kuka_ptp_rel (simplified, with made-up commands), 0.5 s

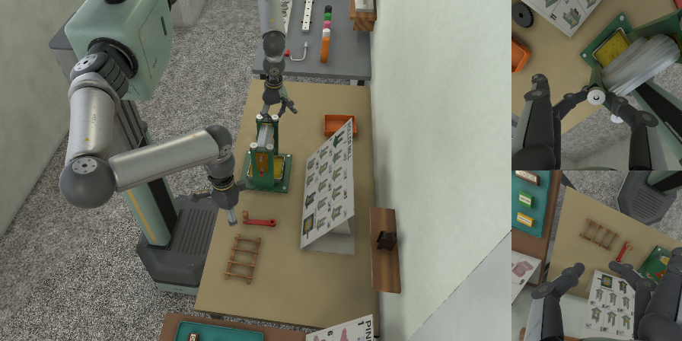R joints 109 73 -120 125 -77 -3 22, 392 -369 326, 0 0 -100, -46 89 0, 36, tips 0 -28 145, 23 102 129, 0 26 147, -23 102 129. L joints 101 24 -126 109 -57 -1 -144, 462 122 253, 0 0 -100, -72 -69 0, 25, tips 0 22 145, 23 -81 145, 0 -21 147, -23 -82 144. Torso joints 920. Base. Camera 606 -939 1277, -13 61 -78, 99 16 -5

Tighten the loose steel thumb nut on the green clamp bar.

R: PTP_REL {A1 0.44, A2 0.09, A3 0.25, A4 0.19, A5 -0.52, A6 0.41, A7 0.14}
L: PTP_REL {A1 -4.45, A2 2.61, A3 7.09, A4 -0.60, A5 -6.46, A6 -2.05, A7 55.93}
L: GRIP(30.9)
L: SET_thumb({thumb_x 0.0, thumb_y 2.5, thumb_z 0.1})
L: SET_index({index_x 0.0, index_y -9.0, index_z -5.7})
L: SET_middle({middle_x 0.0, middle_y -3.0, middle_z 0.3})
L: SET_ring({ring_x 0.0, ring_y -11.5, ring_z -7.1})
SET_torso({t1 -3.6})
